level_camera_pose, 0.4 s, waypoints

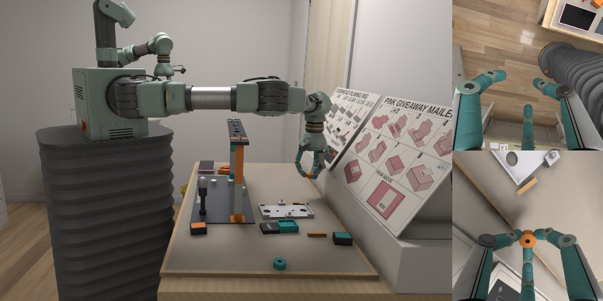R 299 353 1048, 1 100 0, -43 0 90, 23, tips 0 -19 146, 17 10 146, -17 10 146. L -289 133 1532, 1 100 0, 69 -1 -72, 61, tips 0 19 149, 43 -24 146, -42 -23 147. Base. Camera 455, 0 25 97, 100 -1 0
R575588512501600500457500590023t500500500i500500500m500500500 L428533633501600500569499428061t500500500i500500500m500500500 B500500500

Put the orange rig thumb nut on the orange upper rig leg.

R562545503500600500483500599008t500511495i488492494m513493493
